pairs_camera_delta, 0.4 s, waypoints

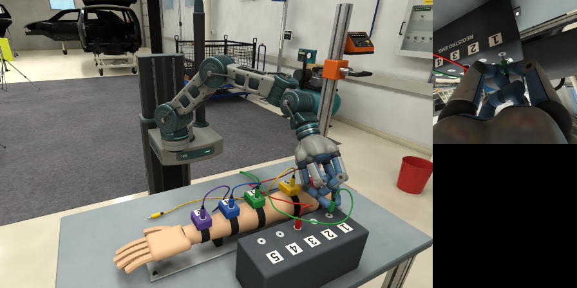R 276 132 633, 22 92 -32, 67 -38 -64, 0, tips 0 -15 158, 20 0 159, 0 -15 129, 24 0 98. Base. Camera 552, 1 -91 -42

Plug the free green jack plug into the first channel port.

position x=+0 y=+7 z=+3 rotation rx=+0.1 ry=-0.1 rz=-0.1 thumb thumb_x=+0 thumb_y=+18 thumb_z=-10 index index_x=-17 index_y=+0 index_z=-8 middle middle_x=+0 middle_y=-3 middle_z=-3 ring ring_x=+0 ring_y=+0 ring_z=+2
